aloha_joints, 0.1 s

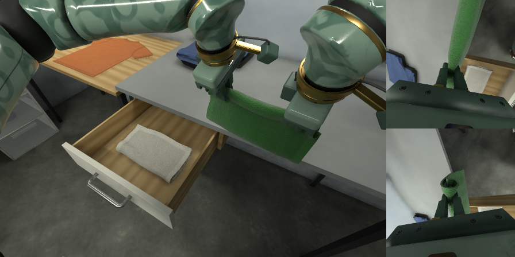R joints 121 22 -90 110 -139 120 153, 516 -66 996, 41 -12 -91, -87 26 -43, 12. L joints 117 33 -87 108 -129 100 119, 563 96 994, 40 -12 -91, -87 25 -42, 15. Torso joints 211. Base. Head 22 46. Camera 199 31 1244, 64 26 -72, 38 -93 0
[2.034, 0.581, -1.525, 1.879, -2.258, 1.742, 2.075, 0.13, 2.103, 0.377, -1.564, 1.922, -2.423, 2.093, 2.667, 0.11, 0.211, 0.000, 0.000, 0.000, 0.385, 0.804]

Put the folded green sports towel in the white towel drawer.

[2.032, 0.590, -1.524, 1.881, -2.255, 1.739, 2.069, 0.08, 2.105, 0.365, -1.566, 1.913, -2.422, 2.095, 2.665, 0.07, 0.211, 0.002, 0.013, 0.007, 0.384, 0.804]
